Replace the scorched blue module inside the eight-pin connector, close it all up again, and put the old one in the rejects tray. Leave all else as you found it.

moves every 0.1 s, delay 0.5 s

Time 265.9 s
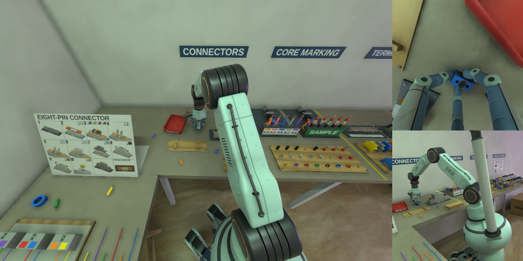C546 R503649403500600500501500600024t500481647i518510647m482510648e517544329 E455545

R500490500t500508497m511494495
R499480500
R498469500500499500500
R494464500500498500500
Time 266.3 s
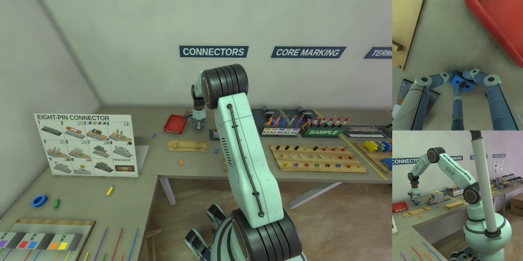C546 R503649403500600500501500600021t500483646i517510646m484509646e517544329 E455545

R477470502500494500500
R459481503500490500500
R447492505499487500500
R443498505499486500500
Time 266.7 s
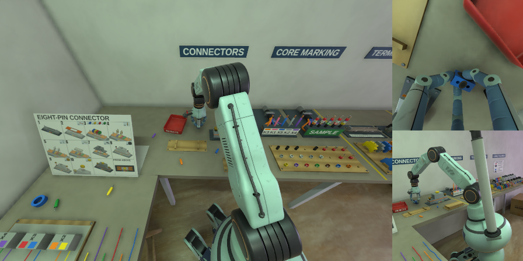C546 R502645403500600500501500600020t500484646i517509646m484509646e517542328 E455545

R446501505500486500500
R455502504501488500500
R468506503500492501500
R481509501500496501500
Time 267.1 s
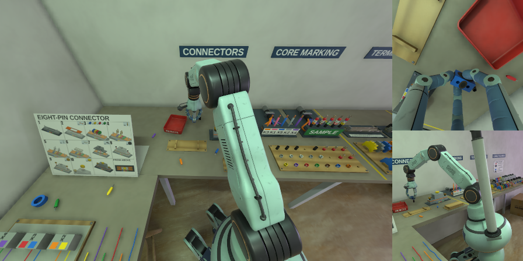C546 R493633404500600501492499600020t500484646i517509646m484509646e514540325 E455545

R492507501500498501500
hold
Ri488495495
hold
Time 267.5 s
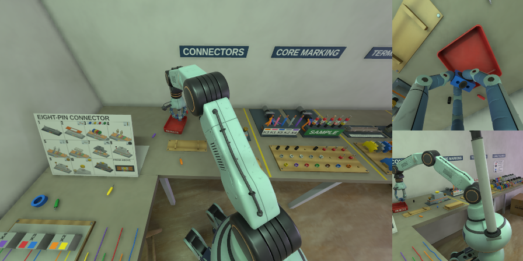C546 R468633406501600500471500596020t500484646i517509646m484509646e503552330 E455545

R501502500
R502508501500501500500
R502516502
R501522502
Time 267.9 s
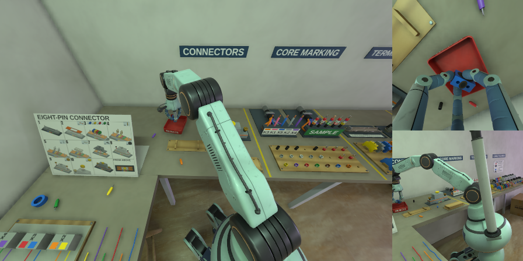C546 R465635406500600500468500595020t500484646i517509646m484509646e502553330 E455545

R501523501
R500519500t500507497m512495495
R500513500
R500509500
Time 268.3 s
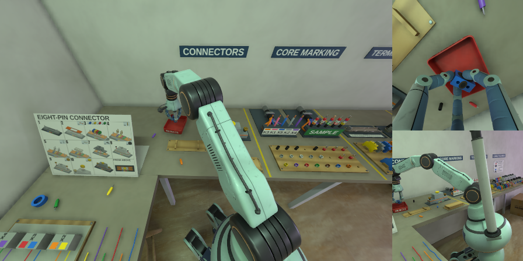C546 R465636406500600500469500595020t500484646i517510646m484509646e502553331 E455545

R500507500
R500504500
R500502500t500505498i491496496m509496496
Rt500502499i497499499m503499499
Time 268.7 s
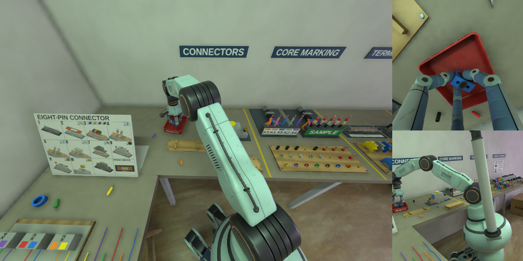C546 R466645407500600500469500595020t500484646i517510646m484509646e501557332 E455545

Rt500499500i501501500m499501500
Rt500497500i503502500m497502500
Rt500495500i504502500m496503500
Rt500489500i508505500m492505500
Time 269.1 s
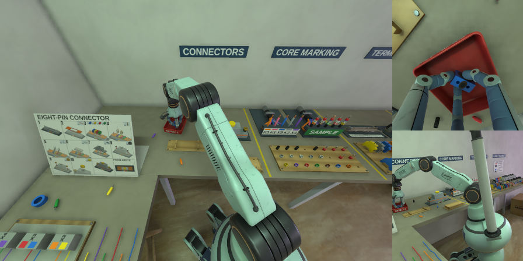C546 R466648407500600500469500595020t500484646i517510646m484510647e501558333 E455545

Rt500491500i505503500m494503500
Rm497502500
Rm499500500
hold
hold
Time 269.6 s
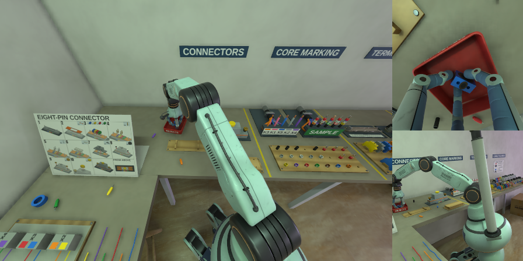C546 R466649407500600500469500595029t500480646i520512646m480512647e501558333 E455545

R500491500
R500481500
R500471500
R500467500
R500470500
R500476501
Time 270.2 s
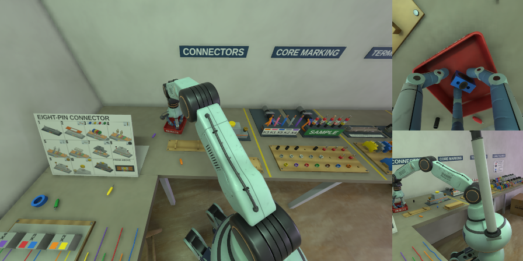C546 R466648407500600500469500595040t500472646i524514646m476514647e501557333 E455545

R500487500
R500496500
hold
hold
